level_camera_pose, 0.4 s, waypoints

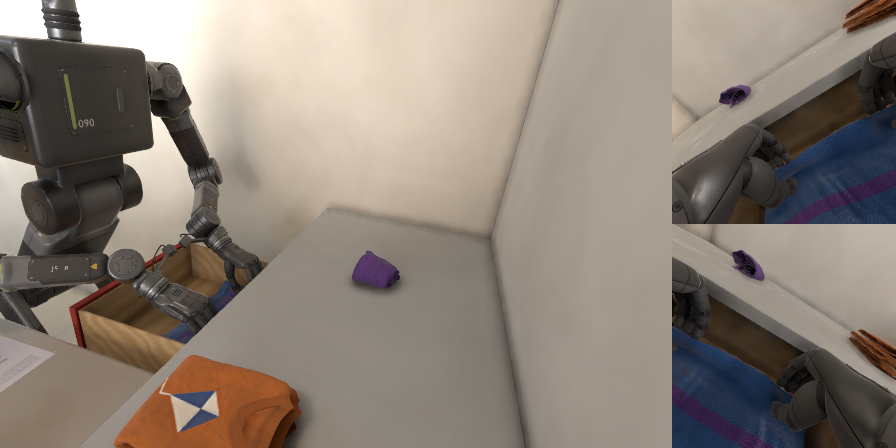R -246 583 673, 32 94 6, 91 -29 -29, 22, tips 15 28 125, 21 65 125, 4 65 125, -12 65 121, -28 67 109. L -194 584 833, 23 95 -23, -91 29 29, 22, tips 15 -28 124, 21 -65 125, 4 -65 125, -13 -65 121, -28 -67 109. Base. Camera 1304, 4 40 92, 100 -9 0
R439646418532594506591471471022t500500500i500500500m500500500r500500500l500500500 L451646458523595477409529529022t500500500i500500500m500500500r500500500l500500500 B500500500

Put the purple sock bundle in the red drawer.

R438646418532594507591471471030t500496500i500505500m500504500r500505500l500505500 L451646458523595477409529529029t500503500i500495500m500495500r500496500l500495500
